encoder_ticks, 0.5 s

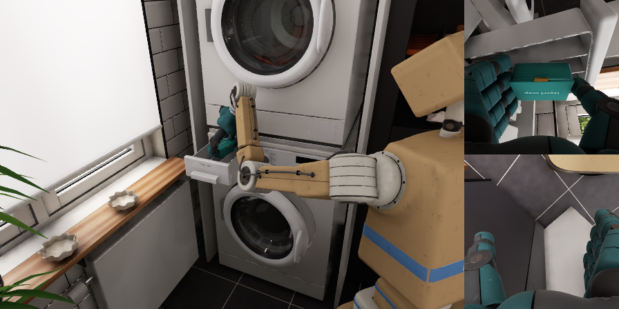R joints 2 5 116 5 -110 -87, 372 -258 494, 0 0 -100, 0 100 0, 156, tips 0 -96 181, 43 93 184, 14 93 184, -14 93 184, -43 93 184. L joints 63 29 79 12 -113 -54, 740 351 859, 38 22 -90, -52 86 0, 92, tips 0 61 180, 43 -58 183, 14 -58 183, -14 -58 183, -43 -57 183. Torso joints 293. Camera -418 663 1424, 85 -25 -46, -31 -95 -5
2069,2100,3365,2102,799,1054,156,0,-96,181,43,93,184,14,93,184,-14,93,184,-43,93,184,2767,2374,2946,2189,765,1428,92,0,61,180,43,-58,183,14,-58,183,-14,-58,183,-43,-57,183,293

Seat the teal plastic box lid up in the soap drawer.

2070,2100,3363,2101,800,1054,156,0,-96,181,43,93,184,14,93,184,-14,93,184,-43,93,184,2764,2373,2947,2188,766,1430,100,0,64,180,43,-62,183,14,-62,183,-14,-62,183,-43,-62,183,293
